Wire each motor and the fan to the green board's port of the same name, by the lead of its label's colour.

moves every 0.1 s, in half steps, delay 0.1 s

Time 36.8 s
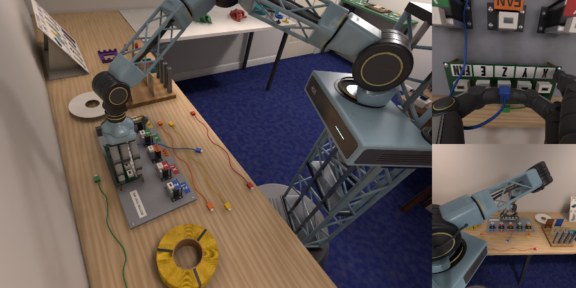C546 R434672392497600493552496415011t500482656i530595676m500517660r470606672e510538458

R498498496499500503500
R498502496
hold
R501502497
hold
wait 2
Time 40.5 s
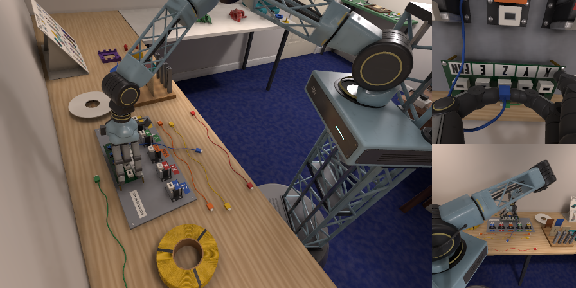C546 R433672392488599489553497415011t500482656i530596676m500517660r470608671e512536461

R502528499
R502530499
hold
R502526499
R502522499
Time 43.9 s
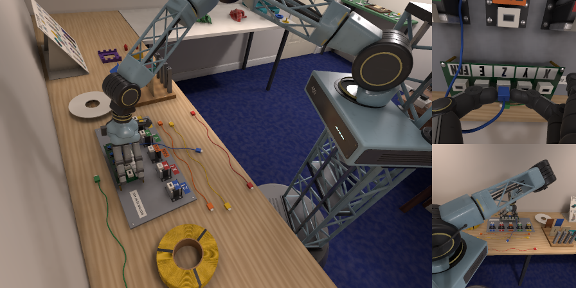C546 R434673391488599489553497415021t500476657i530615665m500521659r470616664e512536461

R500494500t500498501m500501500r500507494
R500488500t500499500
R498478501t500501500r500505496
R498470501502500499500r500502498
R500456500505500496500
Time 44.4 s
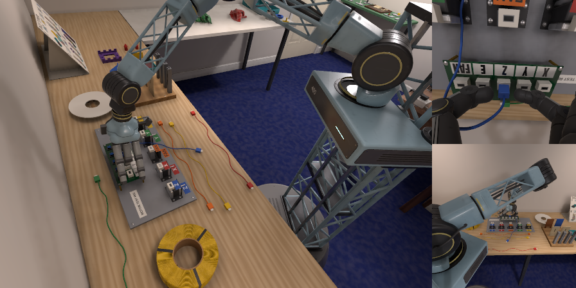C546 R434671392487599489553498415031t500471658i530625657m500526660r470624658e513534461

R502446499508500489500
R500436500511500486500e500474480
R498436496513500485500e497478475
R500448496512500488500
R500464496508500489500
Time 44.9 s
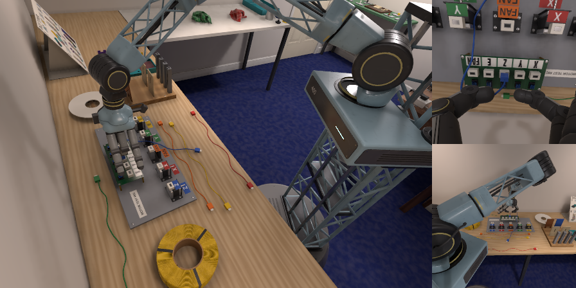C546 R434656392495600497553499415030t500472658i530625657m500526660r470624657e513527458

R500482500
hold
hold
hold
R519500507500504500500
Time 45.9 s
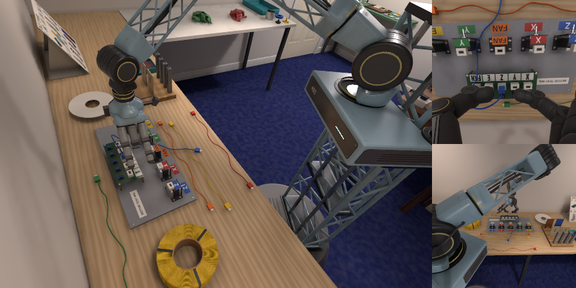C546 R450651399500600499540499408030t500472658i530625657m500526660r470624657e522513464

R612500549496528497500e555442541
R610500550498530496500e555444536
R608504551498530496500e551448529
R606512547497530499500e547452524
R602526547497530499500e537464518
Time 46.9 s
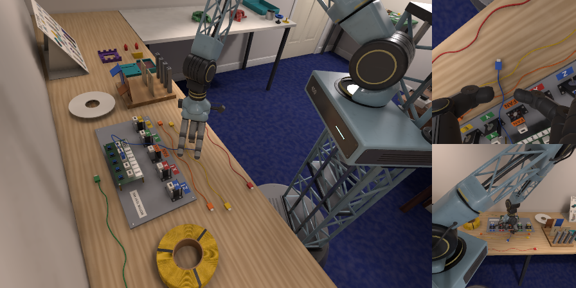C546 R498664420499600495490495401030t500472658i530625657m500526660r470624657e537497472

R506552504500506500500e473536495
R503530501
R501512502
R500504500500498500500
R499500498
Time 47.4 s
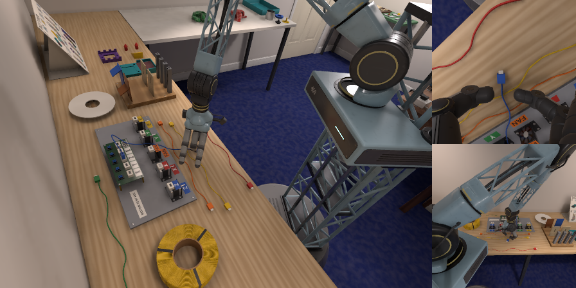C546 R500676421499600495484495401030t500472658i530625657m500526660r470624657e531504470

hold
R500500500
R500508500500498500500
R501518502500496500500
R501532502500494500500
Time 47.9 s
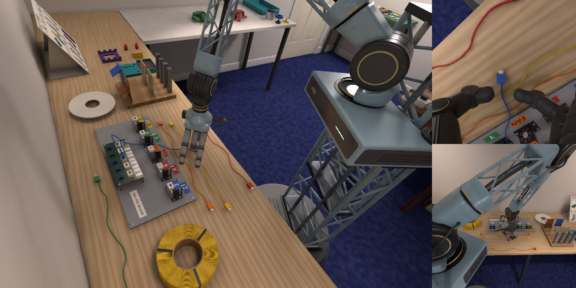C546 R500676421499600495486495401030t500472658i530625657m500526660r470624657e530505470

R501540502500492500500
R498540501500492500500
R498534501500494500500e483532501
R501526502e488526503
R501520502501498502500e492520502
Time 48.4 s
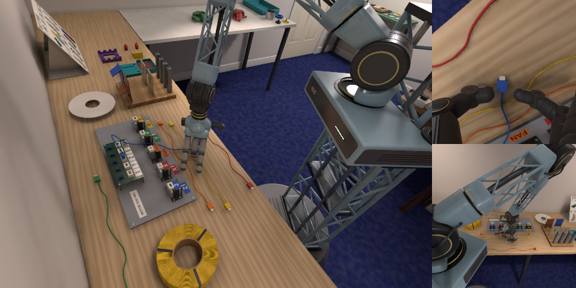C546 R500685421500600495492495400030t500472658i530625657m500526660r470624657e526513470

R500514500e495510498
R499508498
R499506498
R499506498
hold
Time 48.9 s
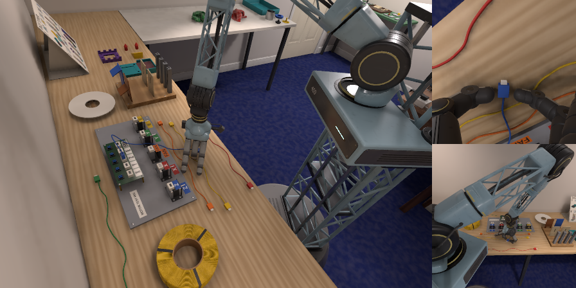C546 R500688421499600496492496400030t500473657i530625657m500526660r470624657e524515470

Rt500499502
Rt500500502m500498500
R496506497t500503501m500495500
hold
R496506495t500503501m500495500
Rm500495500
Rt500502501m500495500
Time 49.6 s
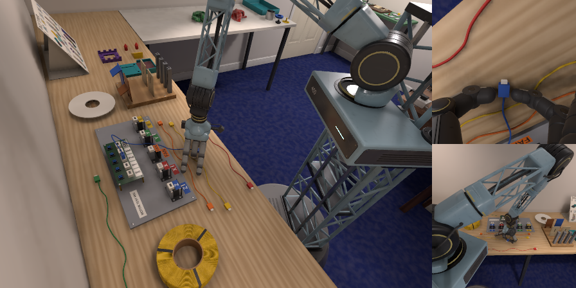C546 R500688421499600496492496400023t500475656i530625657m500521660r470624657e524515469

Rt500503501m500495500
Rm500495500
Rt500503501m500495500
Rt500499501m500499500
Rt500501500i500498502m500497498r500497503
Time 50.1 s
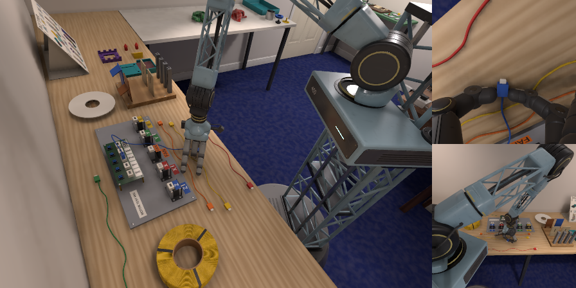C546 R500688421499600496492496400015t500477657i530625657m500515660r470624657e524515469

R499506498t500503499i500493506m500494496r500493506
Ri500492507
Rt500504500i500492507m500493497r500492506
Ri500492506r500492506
Ri500491506m500494498r500492506
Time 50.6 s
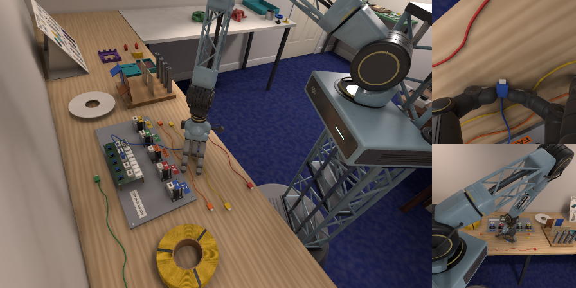C546 R500689421499600495493495400013t500477656i530617664m500514659r470619662e524516470

R499496498i500492505m500495498
R499484498t500503500i500492505r500492506
R497456495502502499500i500492505r500492505
R494426487502504499500i500492505m500495498r500492505e527442496
R490404474502504499500i500493504r500493505e537428494
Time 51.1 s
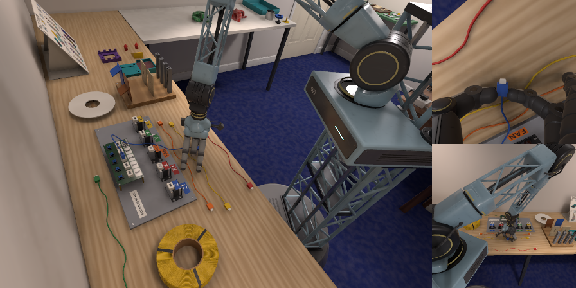C546 R499682420499600495492495400013t500478657i530606671m500514660r470609669e526512469

R485394459502506499500m500496498r500493504e538426486
R477396438502508499500r500497502
R472406422499508498500r500502499
R464428406499508498500t500502499i500499500r500501499
R459448395501508497500r500502498e479490446
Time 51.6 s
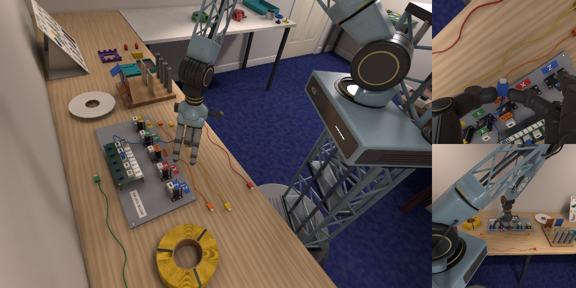C546 R494657406499600496486496401014t500478657i530600674m500515660r470605672e534494464

R456472384502506499500i500499500r500503498e461510437
R455490382500506500500r500499500e452522427
R457508385500506500500e446532424
R460524393500506500500i500501500r500498501e446542424
R469544415500506500500r500497501e450550433
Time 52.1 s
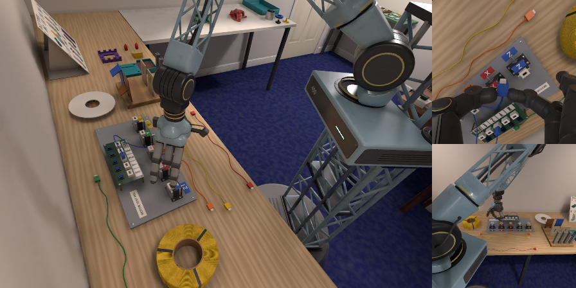C546 R481654374500600497479498402014t500478657i530599674m500515660r470603673e521499443

R479558441501506502500e456552445
R490562469e466546465
R497556488e476536478
R498540501e486524489
R501524502e492514497
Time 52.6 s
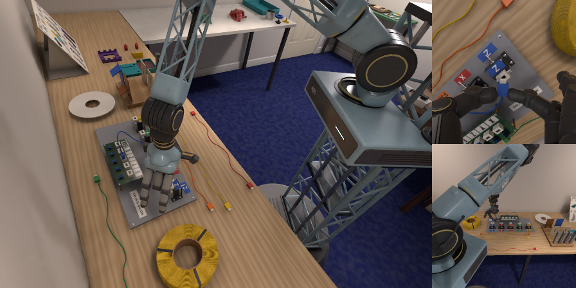C546 R478667366500600498476498403014t500478657i530600674m500515660r470600673e513509434

R501510502e496504497
Re499500498
R500500500
hold
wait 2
R501504502i500500499m500496498
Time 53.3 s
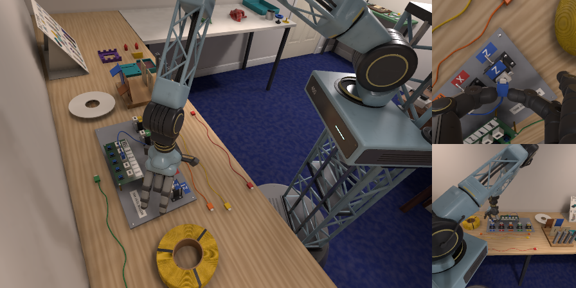C546 R478669366499600498476498403014t500478657i530600674m500515660r470600673e512511434

R501508502499500503500i500502498m500497499r500502499
R502512499500500504500t500501500i500505497r500504498
R502514499501500506500i500507496m500498499r500506497
R502514499i500507496r500507496
R500512500i500506496r500507496
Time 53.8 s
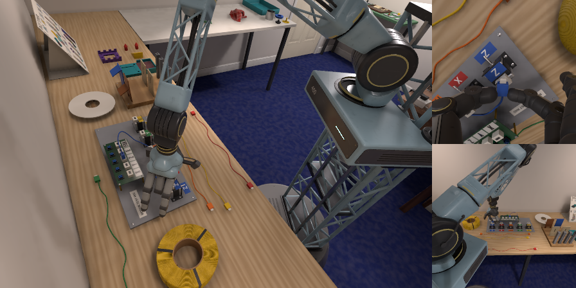C546 R478672366496600498476497403014t500477657i530605671m500515660r470605671e512511431

R498510501501500502500i500506497r500506496
R498510501i500505497r500505497
Ri500504498
Rm500499500r500503498
Ri500502499
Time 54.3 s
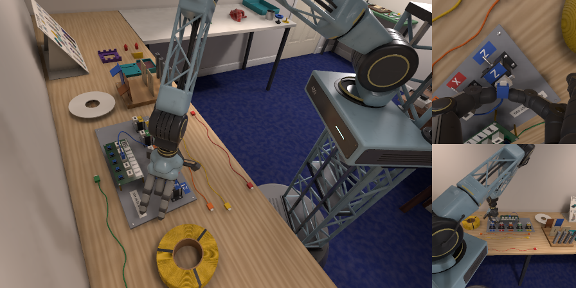C546 R478673366495600498476497403014t500477657i530613666m500515660r470613666e511511429

Ri500501499
Rm500497499r500501499
R500496500t500503499i500498501m500495498r500496502
R499488503499502503500i500493505r500492505
R498484505502512508500i500492505m500495498r500492505
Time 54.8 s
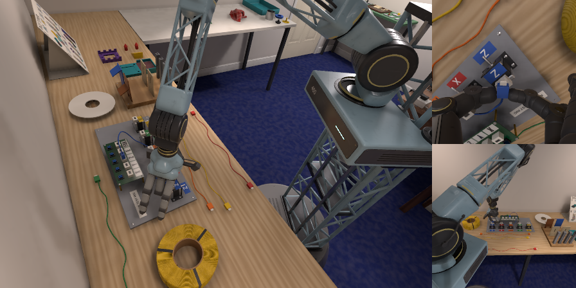C546 R478673366495600498476497403014t500477657i530613666m500515660r470612667e511511429

R498482510502522514500t500504499i500492505r500493504
R498488510504528518500i500493504r500493504
R496494511508532521500i500493504r500493504
R496498511509532520500e507482444
R497500512510534522500i500495502r500496502e500498462
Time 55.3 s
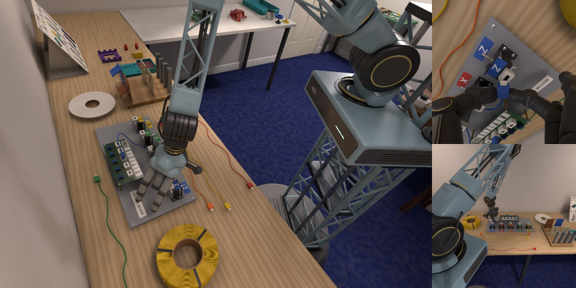C546 R477670369481598505456496410013t500478657i530602673m500515660r470601673e515501417

R495500518511538523500e497506461
R495500513516542524500e495510447
R496500511520546524500
R496504515523546525500
R497508517522544523500
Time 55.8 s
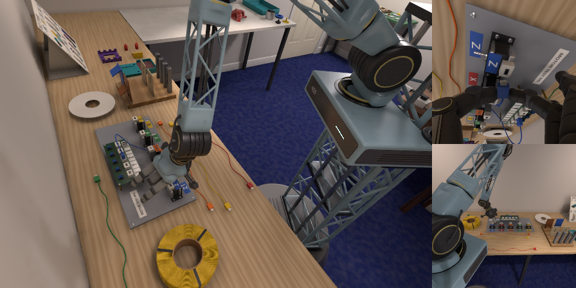C546 R476670373468591526427494432013t500478657i530598675m500515660r470598674e514502405

R498510510519536517500
R503516501513522509500
R505518496504508503500
R506510495494502496500
R507500492487500491500e498492538
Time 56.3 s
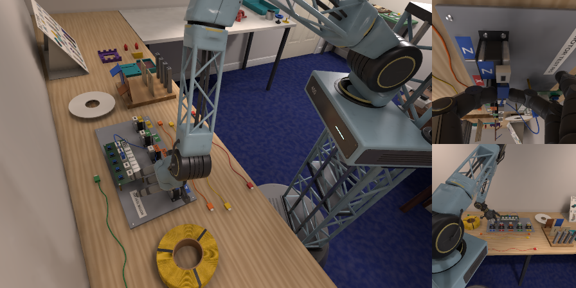C546 R476673374467584542415493448013t500478657i530598675m500515660r470598674e511510393

R507492492477498484500
R507490492470496479500
R506486493465496477500
R506488490462498476500
R506492488461498474500e503506623
